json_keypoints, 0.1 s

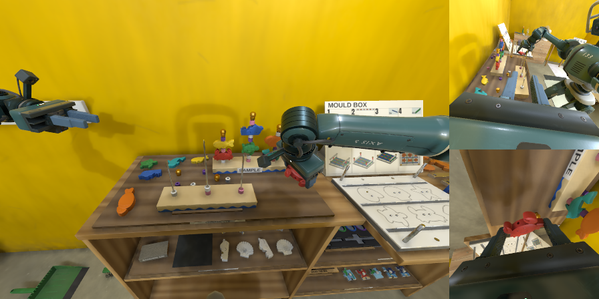R 455 -241 119, 34 -39 -86, 91 35 20, 77. L 509 333 272, -11 -98 -16, -99 11 -1, 27. Base. Camera 119 -5 410, 86 -4 -52, -5 -100 0
{"right": {"points": [414.0, -194.8, 221.7, 410.2, -258.4, 108.9, 499.0, -224.1, 128.5]}, "left": {"points": [522.0, 450.7, 291.2, 485.8, 335.5, 272.2, 532.8, 330.4, 272.5]}, "base": [0.0, 0.0, 0.000]}

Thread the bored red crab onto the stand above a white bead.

{"right": {"points": [406.5, -176.6, 269.6, 413.2, -223.5, 149.7, 498.9, -208.5, 185.6]}, "left": {"points": [522.2, 450.6, 290.6, 485.9, 335.4, 271.6, 532.9, 330.3, 271.8]}}
